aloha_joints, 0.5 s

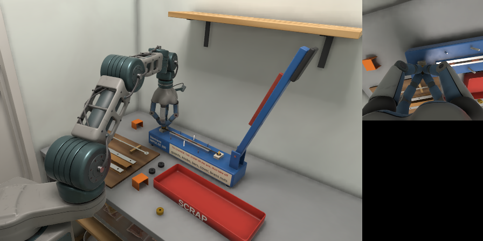R joints 36 -51 42 59 0 79 163, 668 32 108, 0 0 -100, -85 -53 0, 9, tips 0 -14 156, 13 0 156, 0 14 155, -13 0 155. Torso joints 586. Base. Camera -69 -572 587, 74 51 -44, 60 -80 6
[0.622, -0.888, 0.733, 1.030, 0.001, 1.378, 2.847, 0.05, 0.000, -0.014, 0.156, 0.013, 0.000, 0.156, 0.000, 0.014, 0.155, -0.013, 0.000, 0.155, 0.586, 0.000, 0.000, 0.000]

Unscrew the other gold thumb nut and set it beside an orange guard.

[0.649, -0.920, 0.750, 1.002, -0.002, 1.386, 2.274, 0.00, 0.000, -0.009, 0.154, 0.004, 0.000, 0.151, 0.000, 0.007, 0.152, -0.007, 0.000, 0.152, 0.585, 0.000, 0.000, 0.000]
